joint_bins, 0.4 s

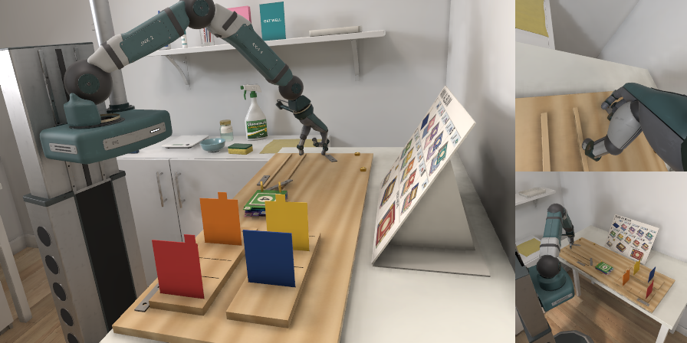R joints -54 57 82 16 0, 420 531 37, -11 -15 -98, 57 80 -19, 45, tips 15 6 121, 15 88 122, 6 43 74. Torso joints 723. Base. Camera 992 -650 414, -53 79 -31, 84 53 -9

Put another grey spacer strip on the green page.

131 145 95 145 128 119 128 128 128 128 128 128 128 128 128 128 128 128 128
